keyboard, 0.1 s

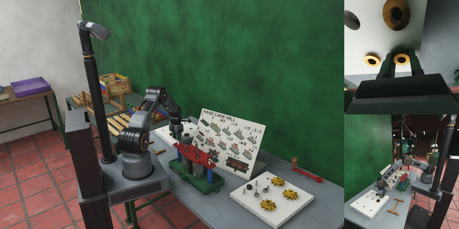R -31 873 1617, 0 100 0, 57 0 -82, 35. Base. Camera 918, -3 40 92, 100 7 0

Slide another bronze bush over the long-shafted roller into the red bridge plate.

> r7 x10
